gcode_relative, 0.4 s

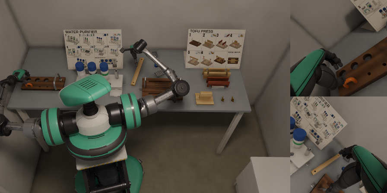R 463 -316 306, 0 0 -100, 100 1 0, 96, tips 15 -12 123, 21 106 124, 4 106 125, -13 107 122, -28 104 102. L 639 419 103, 29 -11 -95, -91 29 -31, 26, tips 15 -27 124, 23 -67 126, 6 -67 125, -10 -40 66, -21 -39 59. Base. Camera -725 -74 1533, 57 -15 -80, -25 -97 1

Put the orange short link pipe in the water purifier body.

T2 G91 G1 X0.2 Y2.2 Z-5.7 A-0.1 B0.0 C0.3 S25.4
